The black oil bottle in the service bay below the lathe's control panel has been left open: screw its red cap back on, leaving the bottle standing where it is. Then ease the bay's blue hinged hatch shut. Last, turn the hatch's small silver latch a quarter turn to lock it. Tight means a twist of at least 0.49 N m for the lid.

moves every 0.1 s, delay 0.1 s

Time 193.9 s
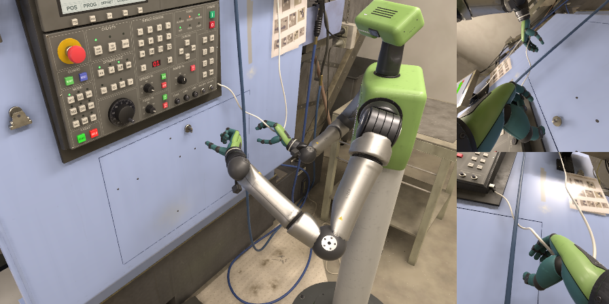C531 R534685602409526531492412548036t515521625i521572625m504572626r488573622l473575609e637691638 L490655534425500566434500425039t515491624i515416625m507457574r490459566l478460559e570682435

hold
R500500500500500499500t500503500i500499501m500497500r500498500l500498500
R496505503501500494500t500506500i500497501m500494500r500495500l500495500
R492510506501500489500i500496500m500494499r500495500
R490513508501501485500t500505500i500493500m500495500r500495500l500495500
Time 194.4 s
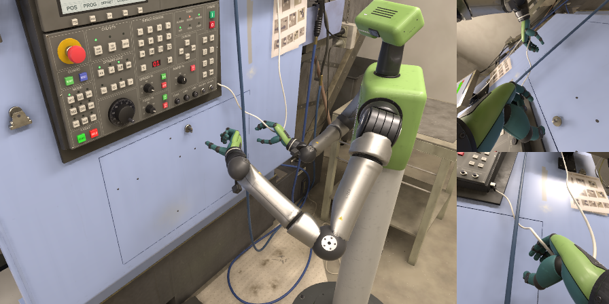C531 R533687603410531532486413547029t515525625i521570626m504568626r488570622l473572609e637690639 L490655534425500566434500425039t515491624i515416625m507457574r490459566l478460559e570682435

R489515507502501483500t500504499i500496499m500498499r500493500l500493500
R488516508502501482500t501512497i500493498m500496499r500493500l500493500e492495505
R487516508501500482500t500502500i500498500m500499500r500498500l500498500
R487516506501500483500t501506499i500496500m500498500r500497500l500497500
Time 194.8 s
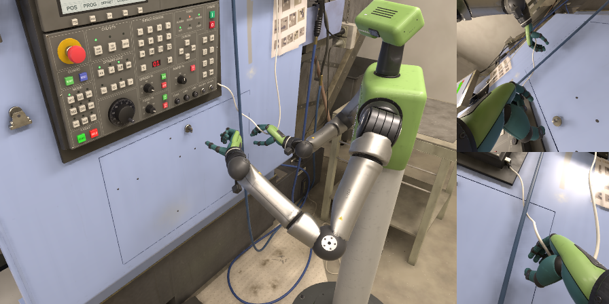C531 R528694606421552534465418545014t515534623i521563624m504563625r488562622l473564609e634689641 L490655534425500566434500425039t515491624i515416625m507457574r490459566l478460559e570682435

R486516502501500484500t500495501i500501501m500501500r500503500l500503500
R485515496500500486500t500496501m500501500
R484514491500500488500i500503500
R485513488500500490500i500502500
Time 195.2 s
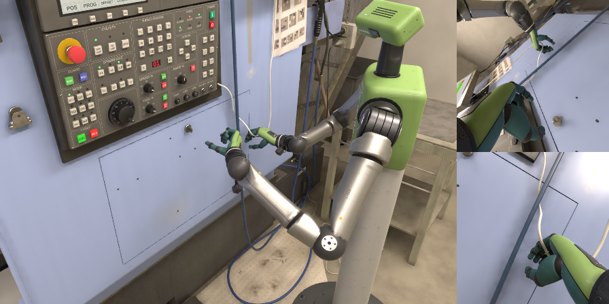C531 R522702606435568534448428545018t515531624i521564625m504564625r488564622l473566609e628689638 L490655534425500566434500425039t515491624i515416625m507457574r490459566l478460559e570682435

R486512488499499492500
R489510490499499494500e486500493
R492508493499500495500
R493506495499500496500i500499500
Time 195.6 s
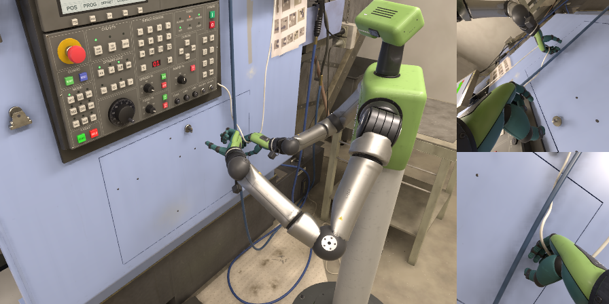C531 R517707602443575533440434545020t515529625i521566625m504564625r488565622l473567609e622690634 L490655534425500566434500425039t515491624i515416625m507457574r490459566l478460559e570682435

R494505495500499497500
R494505495500499497500
R495505495500500497500i500499500
R497504497500500498500
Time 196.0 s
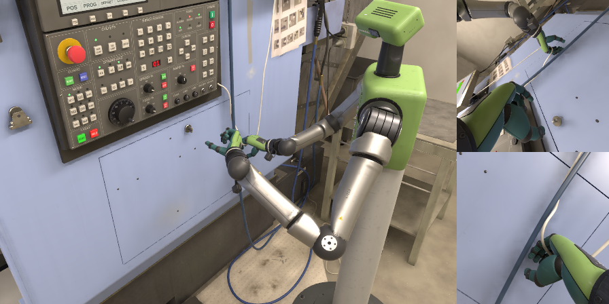C531 R514709599446578532436438545020t515529625i521565625m504564625r488565622l473567609e619690631 L490655534425500566434500425039t515491624i515416625m507457574r490459566l478460559e570682435

Rl499500500
Ri500499500
hold
hold
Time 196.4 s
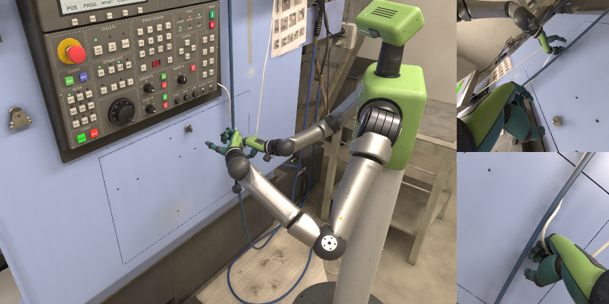C531 R514709599447579532435439545020t515529625i521564625m504564625r488565622l472567609e619690631 L490655534425499566434500425039t515491624i515416625m507457574r490459566l478460559e570682435

hold
hold
R498502499
R497503498
